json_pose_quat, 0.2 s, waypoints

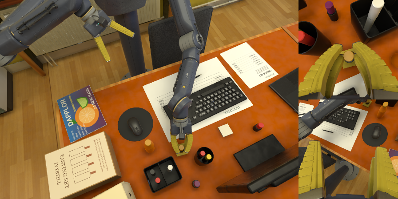R 449 -102 1179, 41 44 -80, 38 -88 -28, 110. L 861 27 849, 66 -17 -73, -25 -97 0, 21. Camera 1003 -117 1754, -45 8 -89, 31 95 -7
{"right": {"position": [0.449, -0.102, 1.179], "rotation": [0.193, -0.936, -0.153, -0.250], "gripper": 0.110}, "left": {"position": [0.861, 0.027, 0.849], "rotation": [0.046, 0.923, -0.119, 0.362], "gripper": 0.021}}

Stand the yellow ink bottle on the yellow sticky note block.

{"left": {"position": [0.861, 0.027, 0.848], "gripper": 0.041}}
